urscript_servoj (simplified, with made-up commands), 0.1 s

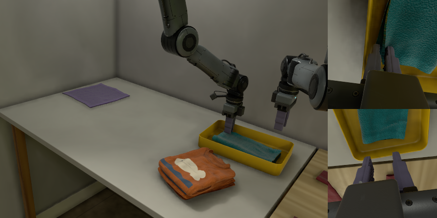R joints -12 6 -23 100 -5 -87 -61, 323 -115 156, 0 0 -100, 100 -1 0, 34. L joints 10 -5 -19 53 2 -66 -72, 406 97 28, -5 0 -100, -100 0 5, 11. Torso joints 708. Base. Camera -715 -302 612, 77 50 -40, 57 -82 6
right: servoj([-0.2093, 0.0972, -0.4091, 1.7510, -0.0792, -1.5232, -1.0651])
right: rq_move(163)
left: servoj([0.1677, -0.0948, -0.3280, 0.9241, 0.0380, -1.1587, -1.2638])
left: rq_move(226)
set_torso([0.708])
set_base([0.000, 0.000, 0.0000])

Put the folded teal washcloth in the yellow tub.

left: servoj([0.1539, -0.0908, -0.3324, 0.9614, 0.0396, -1.1814, -1.2624])
set_base([0.000, 0.000, 0.0001])
